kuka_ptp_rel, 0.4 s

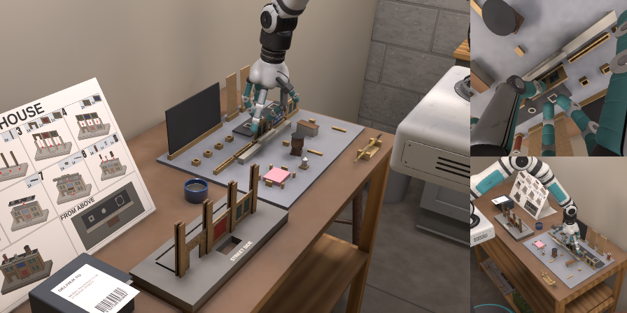R joints 20 50 96 4 29 -25, 606 -190 85, 9 0 -100, 100 2 9, 24, tips 0 -20 146, 112 -36 129, 12 16 147, -12 16 147, -112 -37 129. Torso joints 865. Base. Camera -16 952 690, 45 -74 -49, -84 -54 4

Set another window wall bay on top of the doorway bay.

PTP_REL {A1 -0.13, A2 -0.09, A3 0.20, A4 -0.01, A5 -0.12, A6 0.14}
GRIP(24.0)
